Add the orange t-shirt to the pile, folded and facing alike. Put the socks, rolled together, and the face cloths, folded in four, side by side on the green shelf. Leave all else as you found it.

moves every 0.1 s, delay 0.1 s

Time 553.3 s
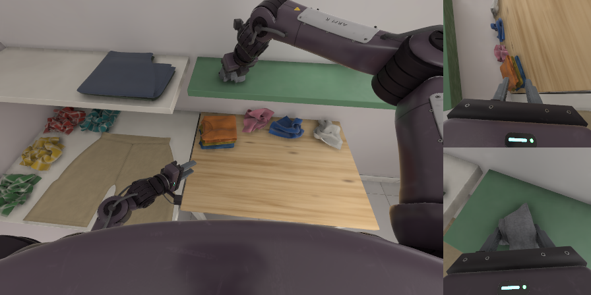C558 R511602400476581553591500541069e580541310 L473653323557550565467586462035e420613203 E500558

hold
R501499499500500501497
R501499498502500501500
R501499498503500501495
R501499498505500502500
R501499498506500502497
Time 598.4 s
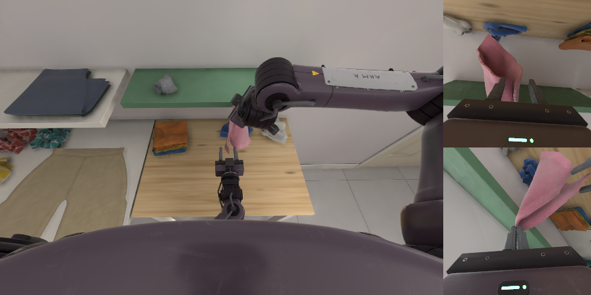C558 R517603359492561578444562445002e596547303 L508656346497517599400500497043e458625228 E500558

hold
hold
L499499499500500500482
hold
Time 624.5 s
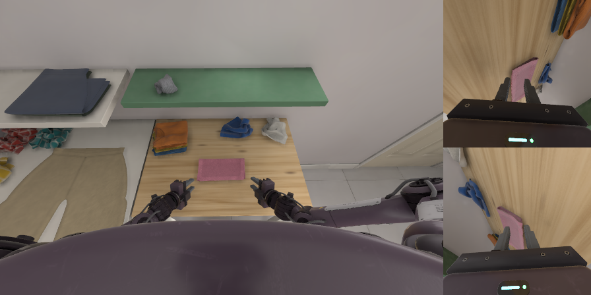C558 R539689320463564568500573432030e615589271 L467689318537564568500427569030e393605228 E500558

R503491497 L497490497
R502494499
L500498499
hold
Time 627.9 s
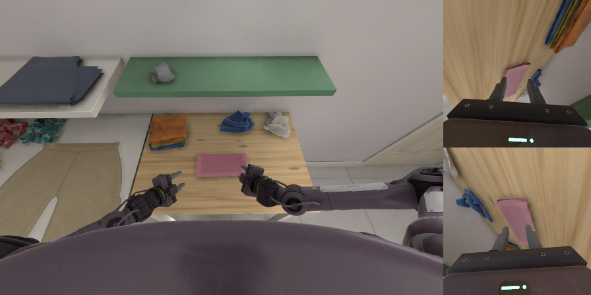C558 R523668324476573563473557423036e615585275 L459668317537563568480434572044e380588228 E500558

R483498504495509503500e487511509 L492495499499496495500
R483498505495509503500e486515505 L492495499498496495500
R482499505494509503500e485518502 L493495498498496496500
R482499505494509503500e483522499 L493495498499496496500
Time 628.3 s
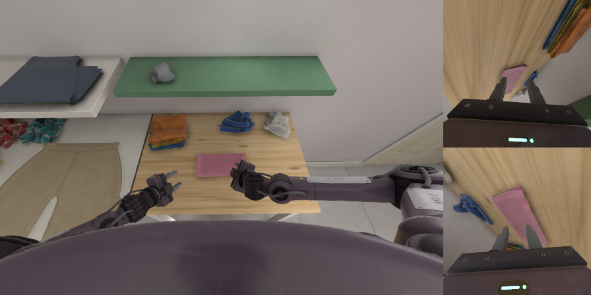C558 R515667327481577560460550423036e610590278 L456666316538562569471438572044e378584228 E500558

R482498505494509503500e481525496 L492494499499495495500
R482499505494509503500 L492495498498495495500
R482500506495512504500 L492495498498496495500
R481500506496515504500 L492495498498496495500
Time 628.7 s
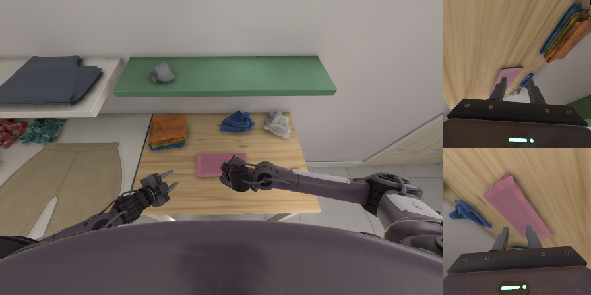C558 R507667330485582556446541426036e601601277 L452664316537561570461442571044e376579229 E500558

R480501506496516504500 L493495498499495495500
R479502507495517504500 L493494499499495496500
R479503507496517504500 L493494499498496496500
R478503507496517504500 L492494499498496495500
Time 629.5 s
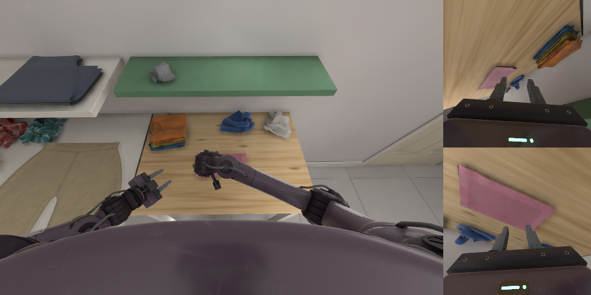C558 R488670337502588547412524459036e571617274 L445659315536559572443453568044e373569232 E500558

R484506506497516504500 L493495499498496495500
R485506506497515504500 L493495498499496496500
R487505505497515504500 L494495498499496496500
R489505504497515504500 L495495499499496496500
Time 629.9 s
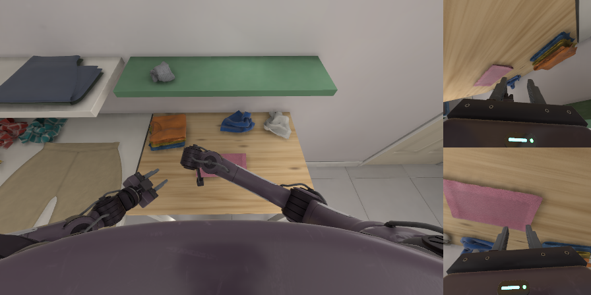C558 R481673340508591540403517480036e558618275 L442657315536559572436459565044e372563236 E500558

R492506504497514503500 L495495499499496496500
R494506503497512503500 L495495498499497496500
R496506503498507502500 L495496498499497497500
R497507502 L495496499499497497500
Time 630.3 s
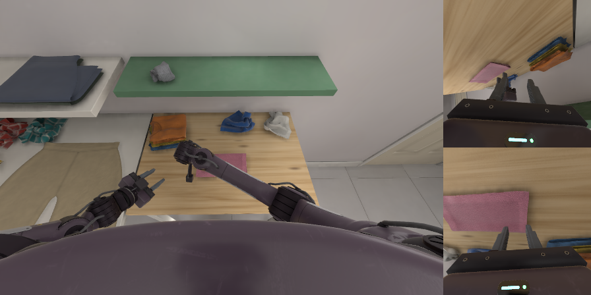C558 R477676342511593534401512499036e549617275 L439656315536558573430464562044e371559239 E500558

R497508502 L496496499498497497500
R497508502 L496496498499497497500
R499508502 L496496498499497497500
R499508501 L496497498499498497500
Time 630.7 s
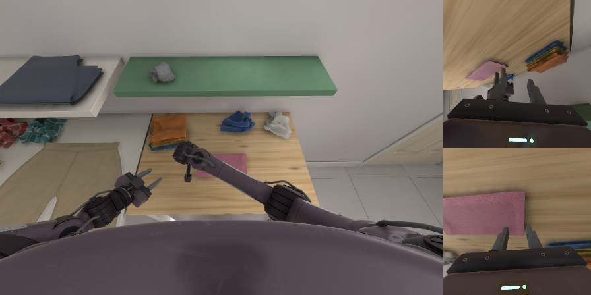C558 R476680343512593534401512500036e545616276 L437654314535558574426469560044e371555243 E500558

R499507500 L497497499499498498500
R500506500 L497497499500498499500
R501503500 L499497499500499499500
hold
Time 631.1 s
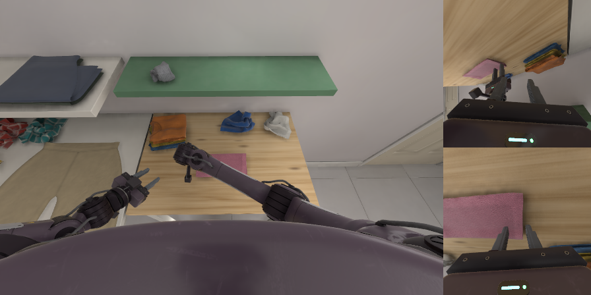C558 R475683343511593534401512500036e544615276 L435653314535558574423472558044e371552245 E500558

hold
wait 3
L502499499
R502499499
L502499499
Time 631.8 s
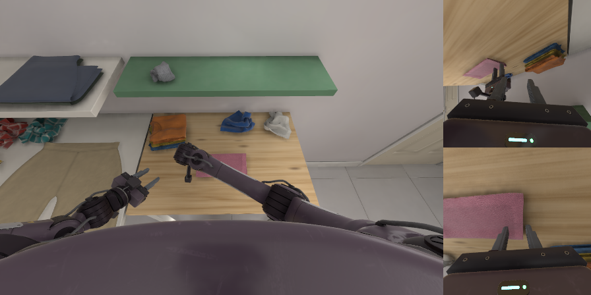C558 R475683344511593534401512500036e544616276 L435653314535558574423473558044e371552246 E500558

hold
hold
hold
R501502499
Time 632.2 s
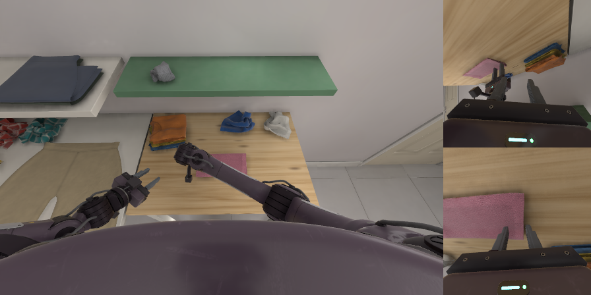C558 R475683344511593534401512500036e544616276 L435653314535558574423472558044e371552245 E500558

R501505499
R501505499
R500503500
hold
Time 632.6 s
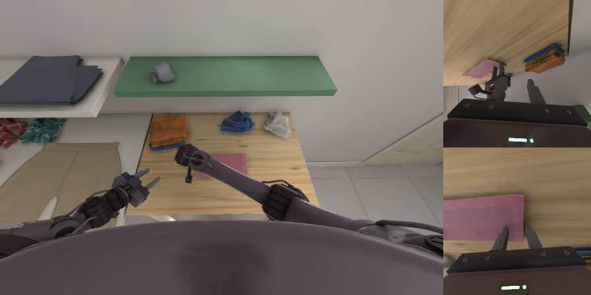C558 R475685344511593534401512500036e544615276 L435653314535558574423472558044e371552245 E500558

R501500499
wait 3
R501500499
R501501499
R501501499
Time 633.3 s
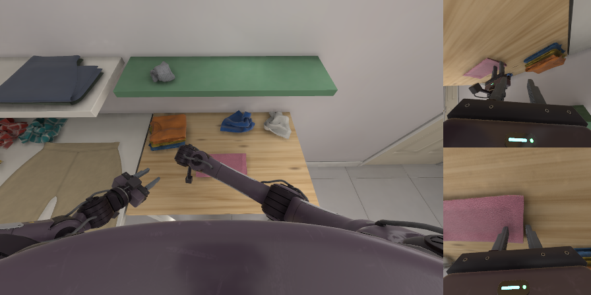C558 R475686344511593534401512500036e544615277 L435653314535558574423472558044e371552245 E500558

R501501499
R501501499
R501502499
hold
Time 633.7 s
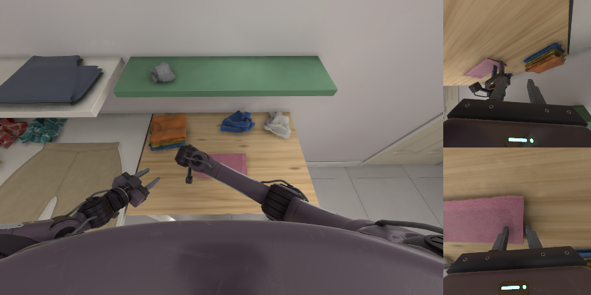C558 R475687344511593534401512500036e543615277 L435653314535558574423472558044e371552245 E500558

hold
hold
R501499499500500500494
hold
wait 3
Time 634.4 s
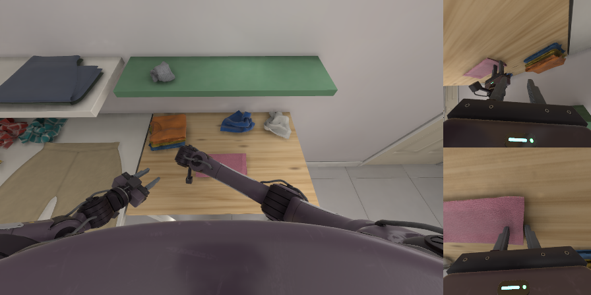C558 R475687344512593534401512500030e543615277 L435653314535558574423472558044e371552245 E500558

R501500499
R501501499
R501501499
R501501499
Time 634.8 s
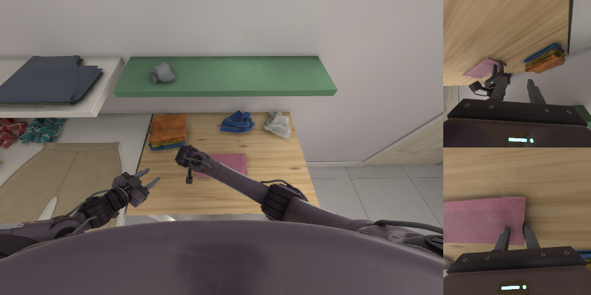C558 R475688344512593534401512500030e543615277 L435653314535558574423472558044e371552245 E500558

hold
R501501499
hold
R501501499
R501502499
hold
R501501499500500501497
R501501499500500501509
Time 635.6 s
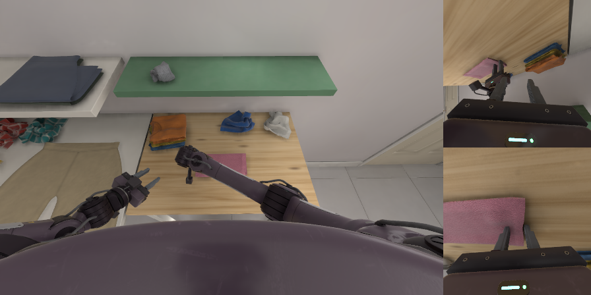C558 R475688344512593534401512500030e543615277 L435653315535558574423472558044e371552246 E500558

R501502499
hold
hold
R500502499500500500495
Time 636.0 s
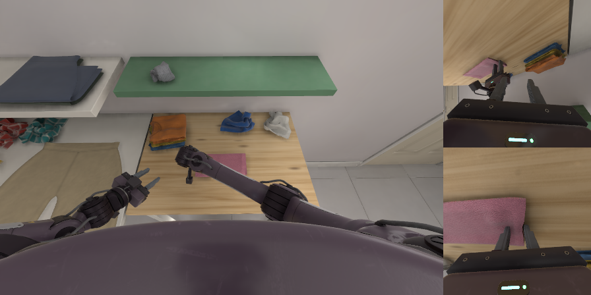C558 R475688344511593534401512500030e543615277 L435653315535558574423472558044e371552246 E500558

hold
hold
R501502499500500501493
hold
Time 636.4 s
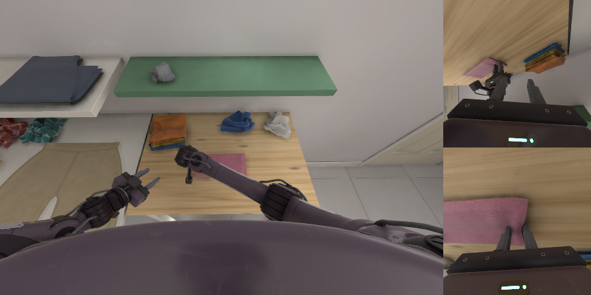C558 R475688344512593534401513500024e542615277 L435653315535558574423472558044e371552246 E500558

hold
R501502498500500500493
hold
hold
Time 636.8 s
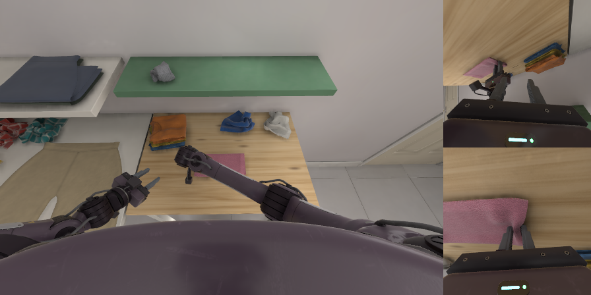C558 R475688344512593534401512500018e542615277 L435653315535558574423472558044e371552246 E500558

hold
R502502499500500501493
hold
hold
hold
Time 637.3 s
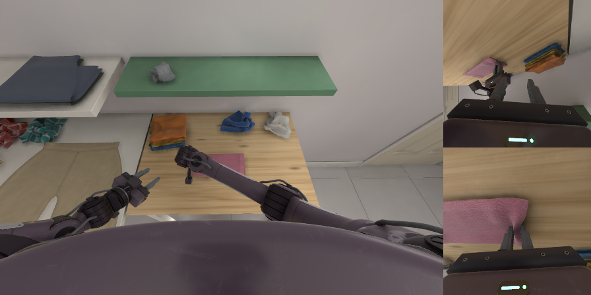C558 R475688344511593535401512500014e543615277 L435653315535558574423472558044e371552246 E500558

R503503499499500500493
hold
hold
R503503498
R503502498500500499495
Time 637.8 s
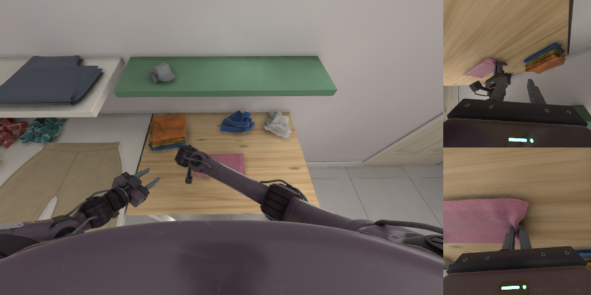C558 R475687344511593534401511500009e543615277 L435653315535558574423472558044e371552246 E500558

hold
hold
hold
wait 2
R502495499
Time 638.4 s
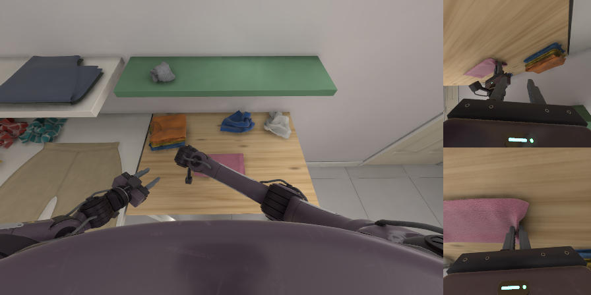C558 R475687344511593535401512500008e543615277 L435653315535558574423472558044e371552246 E500558

R504490499499501501500
R506486499499501502500
R507482499500500502500
R508479499500500502500
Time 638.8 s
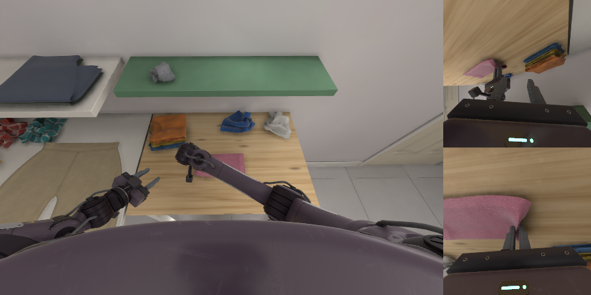C558 R476682343510594534401511500007e545616276 L435653314535558574423473558044e371552245 E500558

R511478499500500503500
R515478499500500503500
R518480500500500503500
R519482500500501503500
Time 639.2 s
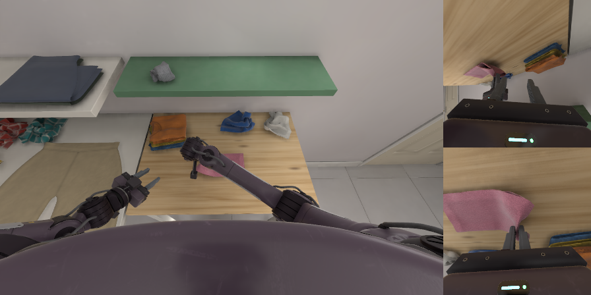C558 R481673344506594534400506500007e551619273 L435653314535558574423472558044e371552246 E500558

R520485500500500503500
R520488499500500503500
R519491499
R517493499500500502500
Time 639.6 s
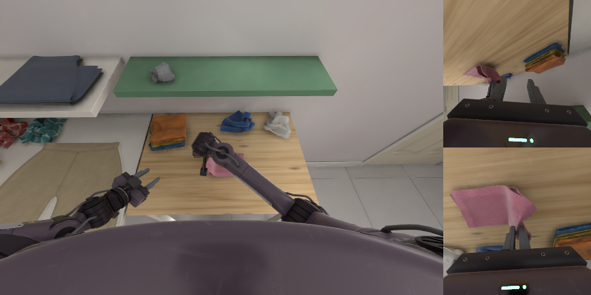C558 R490667344502594533400502500007e557622268 L435653314535558574423472558044e371552246 E500558

R515495499500500502500
R509497499
hold
hold
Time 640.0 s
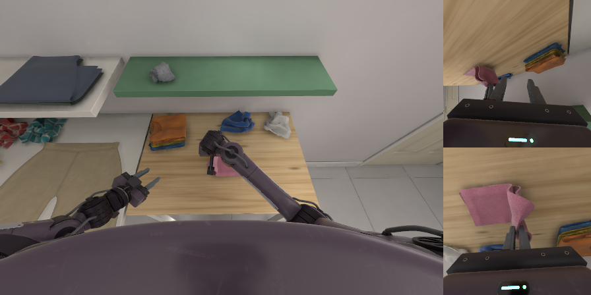C558 R494665344500594533400500500007e560623264 L435653315535558574423472558044e371552246 E500558

hold
hold
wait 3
Re500497507
hold
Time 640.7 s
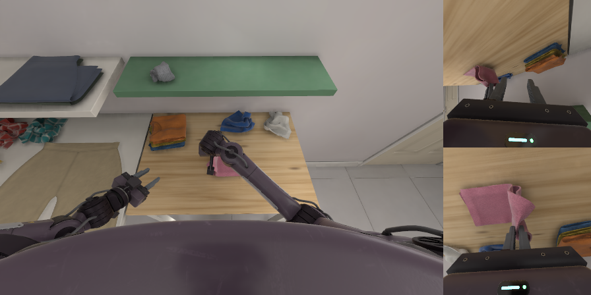C558 R494665344500594533400500500007e560623264 L435653315535558574423472558044e371552246 E500558

Re499497509
Re498497510
Re498496511
R501499499500501503500
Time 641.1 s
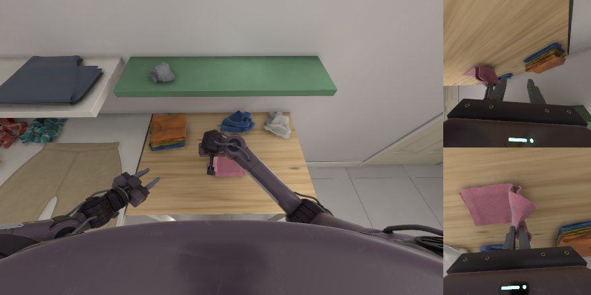C558 R494665344500594534400500500007e561622268 L435653315535558574423472558044e371552245 E500558

R501499499500500506500
R503498498500500509500
R504497499500500512500
R504497499500500514500e508504487
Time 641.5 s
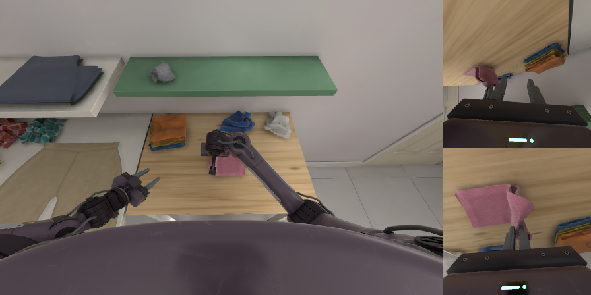C558 R495665344492594534400492500007e562622266 L435653314535558574423472558044e371552245 E500558

R503498499501500515500e508504487
R504498500501500515500
R505498499500500516500
R504499499500500517500e508502486
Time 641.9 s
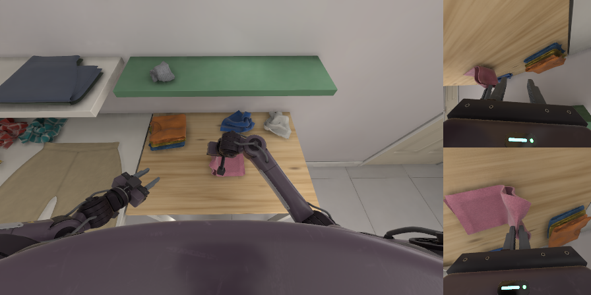C558 R496664344472590534405470500007e565624259 L435653315535558574423472558044e371552246 E500558

R504499499500500518500e512500489
R506499499500500518500
R506500499500500517500
R505500499500500516500
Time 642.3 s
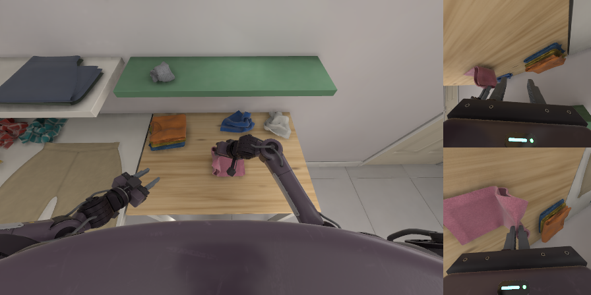C558 R498664344449579534416446500005e569625253 L435653315535558574423472558044e371552245 E500558

R505499499501500516500
R505500499501500515500
R505500499500500514500
R504500499500500512500
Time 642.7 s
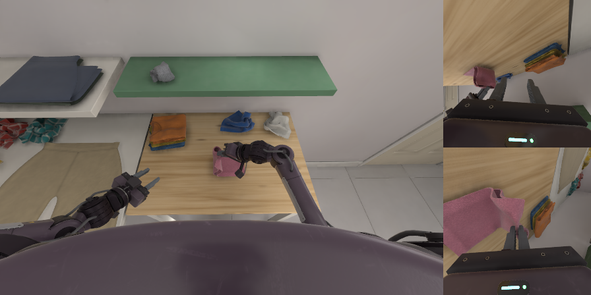C558 R499664344432565535431428500005e570626248 L435653315535558574423472558044e371552245 E500558

R503501500500500510500
R502501499500500507500
R502499499
hold
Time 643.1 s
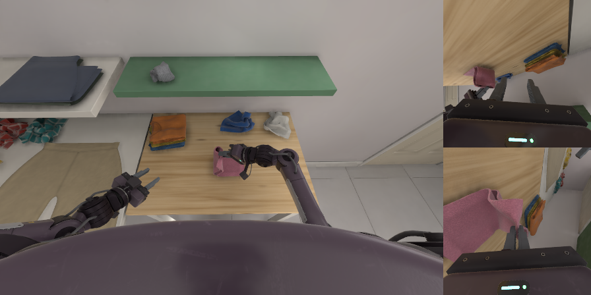C558 R500665344423554534442418500005e570626247 L435653315535558574423472558044e371552245 E500558

hold
hold
R506500499
R513502499500500499500
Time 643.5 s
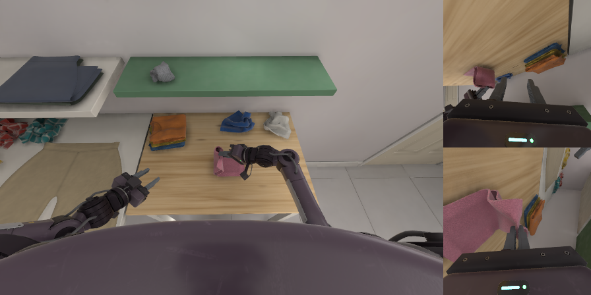C558 R501665344423554534443418500005e570626247 L435653315535558574423472558044e371552245 E500558

R517503499500500498500
R519504499500500498500
R521506499500500497500
R521508499500500497500
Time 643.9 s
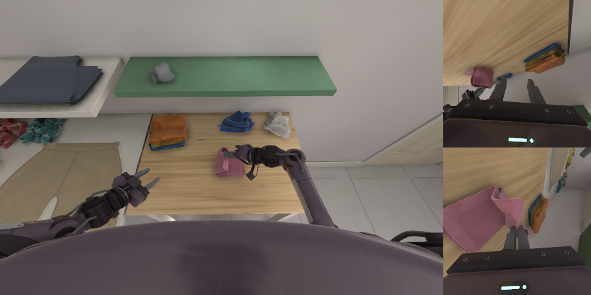C558 R508667344425556534440420500005e574625246 L435653315535558574423472558044e371552245 E500558

R520510500500500496500
R519512500500500495500
R518513499500500495500
R516513499500500495500
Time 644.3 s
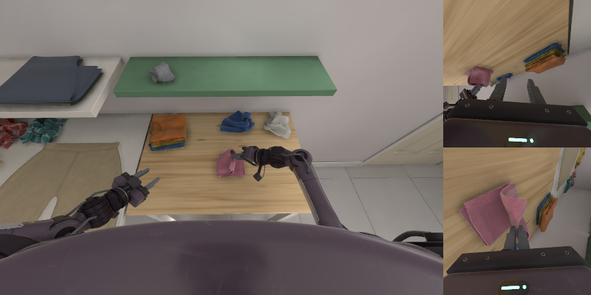C558 R516672344429561534435424500005e578624247 L435653315535558574423472558044e371552245 E500558

R513511499500500496500
R510509499500500497500
R506506499500500498500
hold
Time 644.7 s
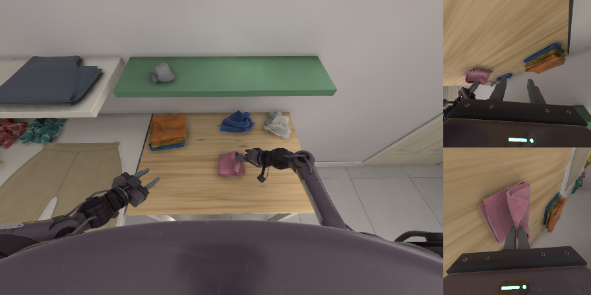C558 R521676344432565534431428500005e580624247 L435653315535558574423472558044e371552245 E500558

hold
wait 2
R504501499
R507504499
R509506499
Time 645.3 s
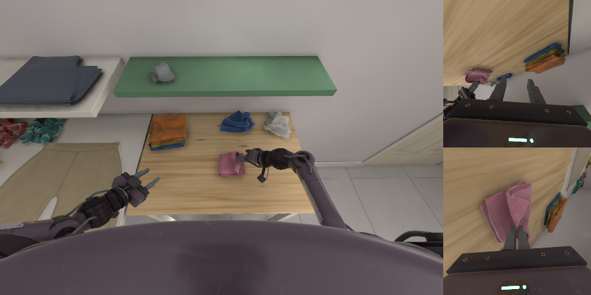C558 R522677344432565534431428500005e580624247 L435653315535558574423472558044e371552245 E500558

R510507499
R510507499
R510507499500500501500
R509507499500500502500
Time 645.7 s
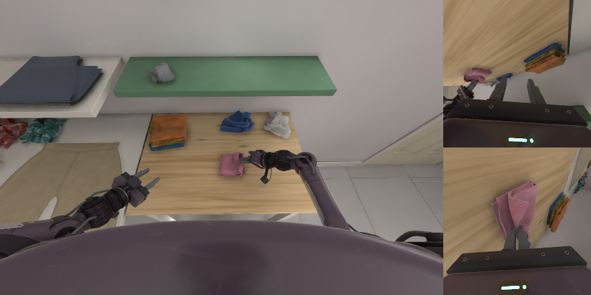C558 R526680344432565534431428500005e581623247 L435653315535558574423472558044e371552245 E500558

R507506499500500502500
R504502500
hold
R501499499
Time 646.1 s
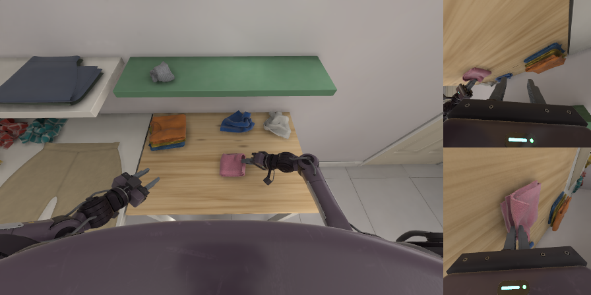C558 R528683344430563534433426500005e582623248 L435653315535558574423472558044e371552245 E500558

hold
R501500499500500501510
R500498499500500501509
R500496499501500500517
R502496499
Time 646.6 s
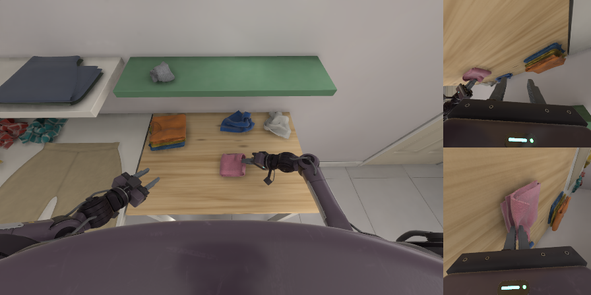C558 R528682344430563534433425500005e582623248 L435653315535558574423472558044e371552245 E500558

R504497499500500500514
R506498499
R510500500
R514501499
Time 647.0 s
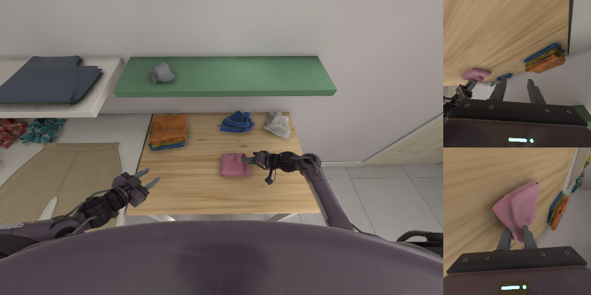C558 R530681344430563534433426500023e583622247 L435653315535558574423472558044e371552246 E500558

R516500499500500500504
R518499499500500498500
R518497500500500496508
R516493499500500492500
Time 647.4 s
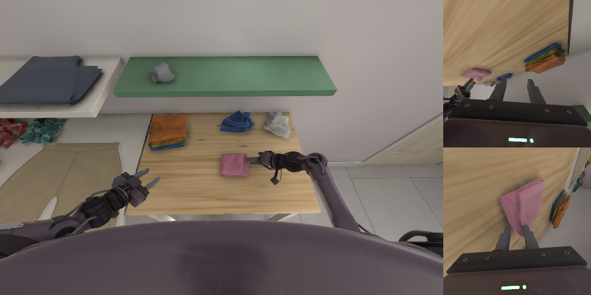C558 R536682344431564534432426500027e586621248 L435653315535558574423472558044e371552245 E500558

R514489499500500488506
R510485499500500485500
R507483499500500484500
R504488499500500490500
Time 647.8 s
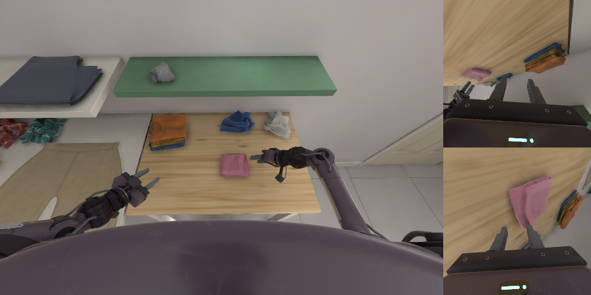C558 R542677344443574534421439500041e590620246 L435653315535558574423472558044e371552245 E500558

hold
R501500499500499499500
hold
hold
